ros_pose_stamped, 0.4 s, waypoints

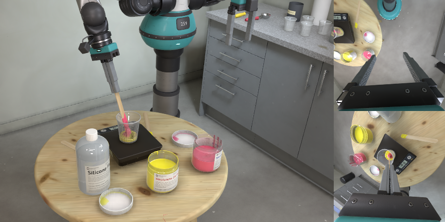R 263 -412 210, 31 12 -94, -87 -35 -33, 1. L 400 -36 348, 0 0 -100, 0 100 0, 80. Camera 1187 -949 744, -68 55 -50, 60 80 5
right_pose: {position: {x: 0.2630, y: -0.4125, z: 0.2100}, orientation: {x: -0.817, y: 0.551, z: -0.095, w: 0.138}}
right_gripper: {position: 0.0006}
left_pose: {position: {x: 0.4000, y: -0.0363, z: 0.3485}, orientation: {x: 0.001, y: -1.000, z: 0.000, w: 0.000}}
left_gripper: {position: 0.0800}

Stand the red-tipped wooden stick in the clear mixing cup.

right_pose: {position: {x: 0.2538, y: -0.4164, z: 0.2017}, orientation: {x: -0.804, y: 0.543, z: -0.136, w: 0.201}}
right_gripper: {position: 0.0003}
left_pose: {position: {x: 0.3996, y: -0.0363, z: 0.3486}, orientation: {x: 0.001, y: -1.000, z: 0.000, w: 0.000}}
